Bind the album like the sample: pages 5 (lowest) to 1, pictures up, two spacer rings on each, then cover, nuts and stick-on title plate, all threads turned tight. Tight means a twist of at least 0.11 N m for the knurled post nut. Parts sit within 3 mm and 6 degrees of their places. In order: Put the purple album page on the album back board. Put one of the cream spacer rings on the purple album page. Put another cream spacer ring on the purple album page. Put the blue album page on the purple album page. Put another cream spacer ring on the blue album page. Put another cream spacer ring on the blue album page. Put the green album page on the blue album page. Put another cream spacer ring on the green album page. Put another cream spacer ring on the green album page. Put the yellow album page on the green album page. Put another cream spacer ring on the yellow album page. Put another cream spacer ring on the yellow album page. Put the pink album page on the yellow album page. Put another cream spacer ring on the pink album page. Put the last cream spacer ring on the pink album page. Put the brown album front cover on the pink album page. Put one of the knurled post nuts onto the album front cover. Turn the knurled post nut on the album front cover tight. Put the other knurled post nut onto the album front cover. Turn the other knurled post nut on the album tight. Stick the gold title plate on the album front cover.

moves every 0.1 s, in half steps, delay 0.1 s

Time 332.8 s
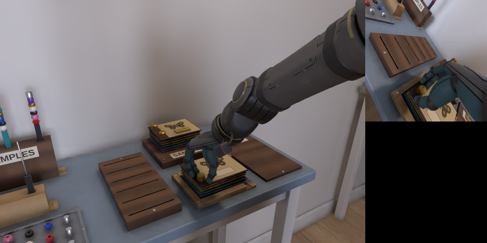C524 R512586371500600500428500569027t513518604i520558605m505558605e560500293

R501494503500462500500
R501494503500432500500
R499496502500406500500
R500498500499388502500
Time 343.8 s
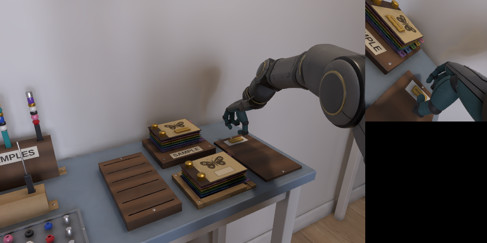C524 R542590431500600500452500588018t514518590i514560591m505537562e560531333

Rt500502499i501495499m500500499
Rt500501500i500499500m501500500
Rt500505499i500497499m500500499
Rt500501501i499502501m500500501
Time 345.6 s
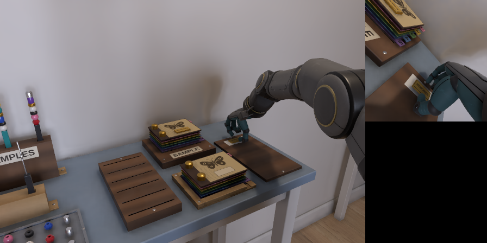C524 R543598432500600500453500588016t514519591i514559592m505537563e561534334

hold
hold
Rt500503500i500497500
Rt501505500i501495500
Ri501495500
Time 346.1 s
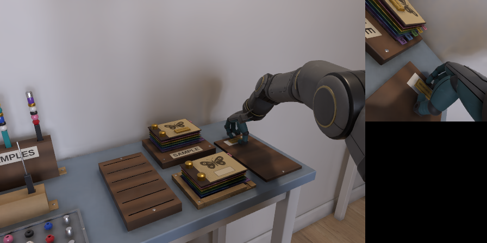C524 R542599432500600500453500588013t514521591i514557592m505537563e561534334

Ri501495500
Rt500502500i500495500
Ri500495500
Rt500502500i500500499
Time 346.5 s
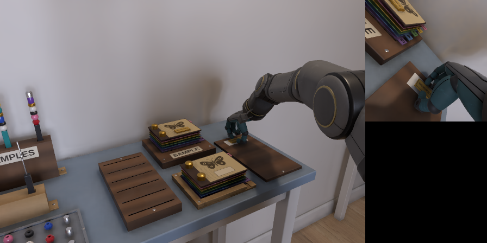C524 R542599432500600500453500588007t514525591i515552592m505537563e561534334

Rt500499499i500498499
Rt500501498i501496498m500500498
Rt500504498i501494498m500500497
Ri501494497
Ri501494498m500500497
Rt501506498
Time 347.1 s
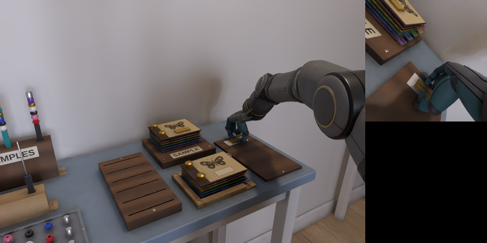C524 R542599432500600500453500588007t514525590i515551592m505537560e560534334

Ri501493497m500500497
hold
hold
R502492501m500500498
R501482498500502500500
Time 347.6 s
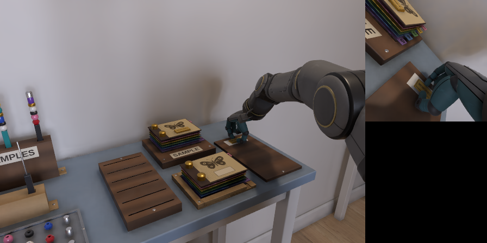C524 R542599432500600500453500588007t514525590i515551592m505537557e561534334

R498468489
R491456474m500500498
R480446443
R469444409
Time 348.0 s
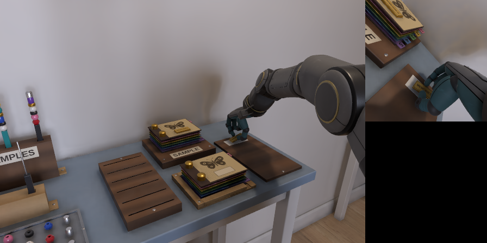C524 R542594430500600500454500589007t515525591i515551592m505537554e560528330

R459448378m500501498
R454458361
R452470352
R452480349
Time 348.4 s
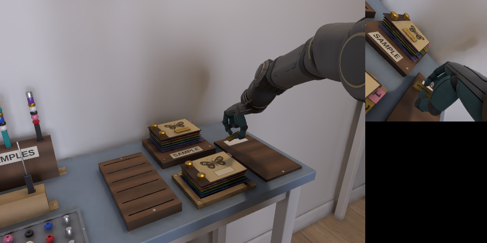C524 R535586411500600501454499589007t515525591i515551592m505538552e559510313

R454494353
R456504364497500501500
R464514392
R475518423
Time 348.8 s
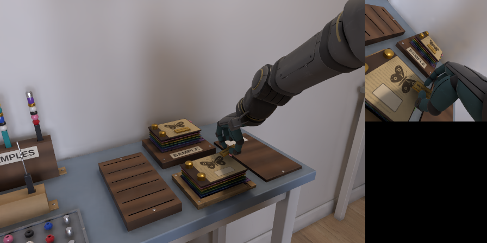C524 R528584387500600501454499589007t515525591i515551592m505538552e559501296

R486516457
hold
hold
R500500500
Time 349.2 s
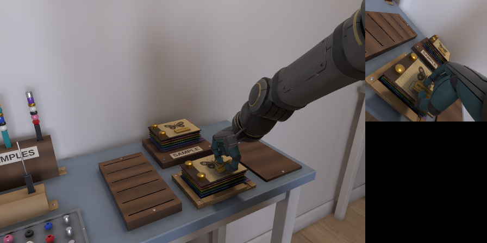C524 R525587379500600500454500589007t515525591i515551592m505538552e559500292

hold
hold
R502504501500496500500
R502510501500494500500
R500512500500492500500
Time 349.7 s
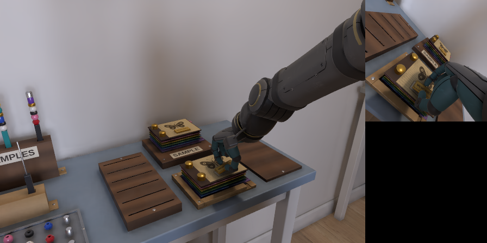C524 R526587379500600500453500588007t515525591i515551592m505538552e559500293

R500512500t500505498i501495498
Rt500502499i500498499
Rt500499500i500501500
Rt500498500
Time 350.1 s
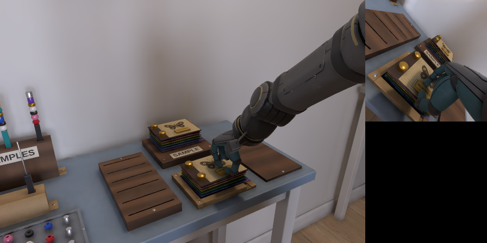C524 R526589379500600500451500587007t515524591i515551592m505538552e559501294

Rt500497500i500503500
Rt499495500i499507500m500499502
Rt499497500m500499505
hold
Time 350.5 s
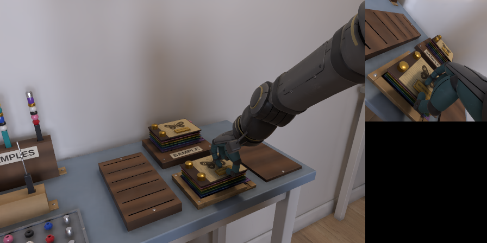C524 R526589379500600500451500587014t514520591i514557592m505537554e559501294

Rm500500505
R500494500t500501500m500500505
R500488500m500500505
R500484500
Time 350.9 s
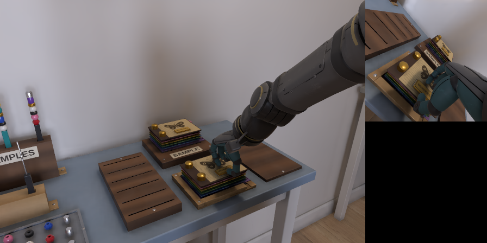C524 R526588379500600500451500587015t514520591i514558592m505537561e560501293

R501484503
hold
hold
hold
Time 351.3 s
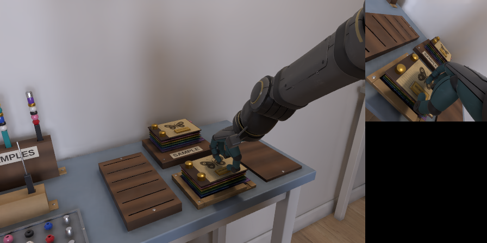C524 R526586379500600500451500587014t514521591i514558592m505537562e560500292

Rt500503500i500497500
Rt501505500i501495500
Ri501495500
Ri501495500
Rt500502500i500495500
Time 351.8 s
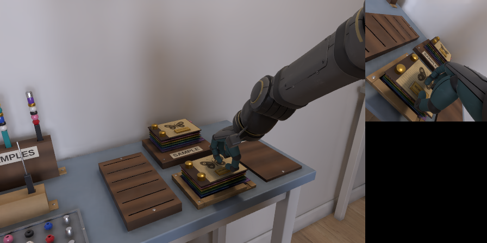C524 R526586379500600500451500587007t515525591i515553592m505537562e560500292

Ri500495500
Rt500502500i500496500
Rt500503500
hold
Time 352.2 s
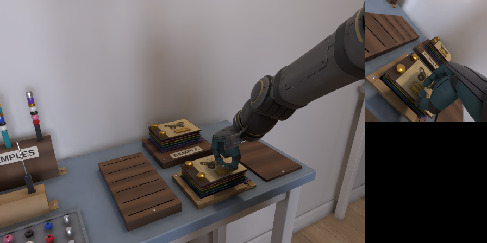C524 R526586379500600500451500587003t515527591i515548592m505537562e560500292

Rt500504500
Rt500500499i500498499
Rt500502498i501496498m500500499
Rt500500499i500499499m500499500
Rt500502499i500498499
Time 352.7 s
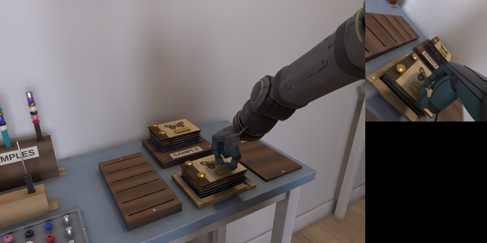C524 R526586379500600500451500587000t515531590i516545591m505536562e560500292

Rt500501501i500502501m500500501
Rt500501500i500499500
Rt500503499i500498499m500501499
Rt500501500i500501500m500501500
hold
R500502500m500500501
R502506501t500500501
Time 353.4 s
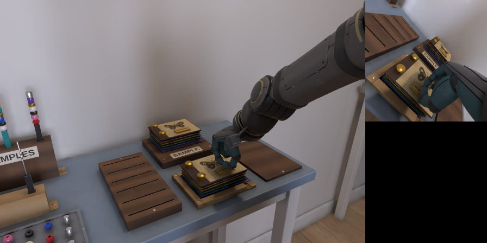C524 R526586379500600500451500587000t515532590i516547591m505537562e560500292

R503510499
R503514499
R503514499
R503514499
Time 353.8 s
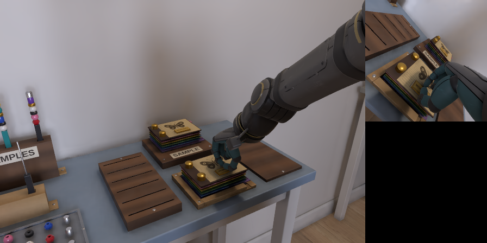C524 R526588379500600500451500587000t515532591i516547591m505537563e560501293

R502512501
hold
hold
Rt499499501i499500502
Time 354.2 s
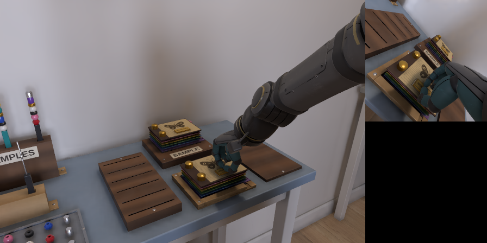C524 R526589379500600500451500587000t515533590i516547591m505537563e560501294

Rt500501500i500500501
Rt500503499i500498499m500500498
Rt501505497i501496498m500500497
Rt500504498
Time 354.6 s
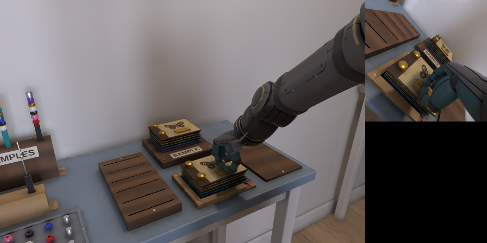C524 R526589379500600500451500587000t515534589i516546590m505537562e560501294

R501504498t500502499i500498500m500500497
R501494498t500501500
R501478498m500500498
R502458497t500497503i500503503
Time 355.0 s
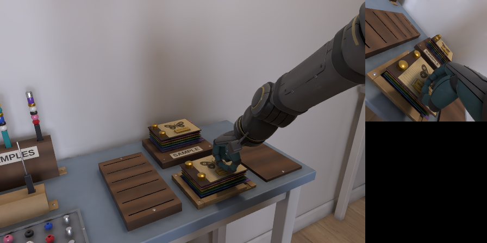C524 R526589379500600500451500587000t515535589i516545590m506537558e560501293

R503440495t499485507i498515506m500500502
R512424479t497472509i497525507m500499503
R522410460t498473506i497527506m500500504
R530410441
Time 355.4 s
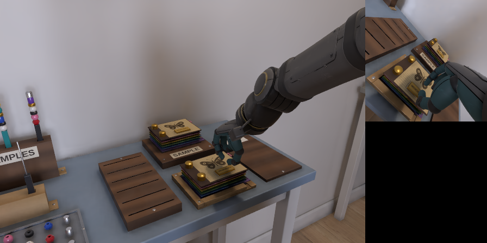C524 R527579377500600500451500587021t513516597i514563597m506536560e562499285

R535418430t500491499
R534438436
R527454449t500498500
R518472469
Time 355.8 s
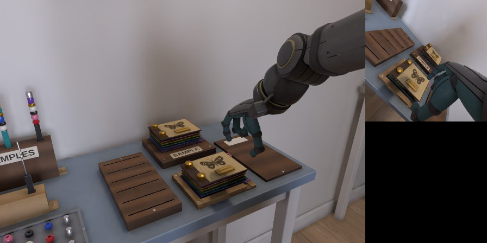C524 R533566366500600501451499587040t513503597i512576599m506537562e566498270

hold
hold
R500500500
hold
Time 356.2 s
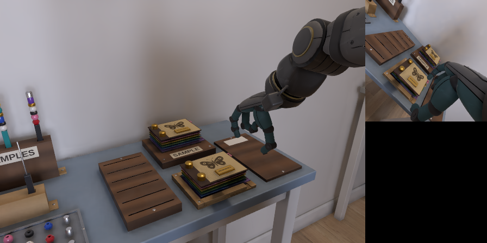C524 R534563363500600500451500587041t513503598i512576599m506537562e567499268

hold
hold
hold
hold
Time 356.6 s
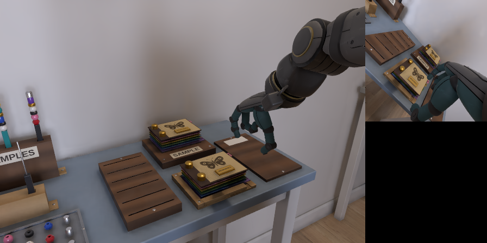C524 R534563363500600500451500587041t513503598i512576599m506537562e567499268

hold
hold
hold
hold
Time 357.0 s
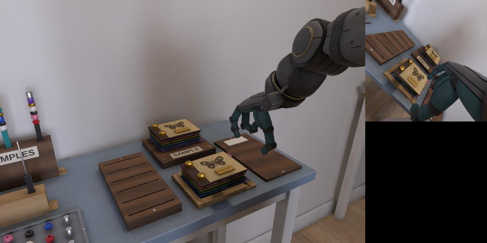C524 R534563363500600500451500587041t513503598i512576599m506537562e567499268

done
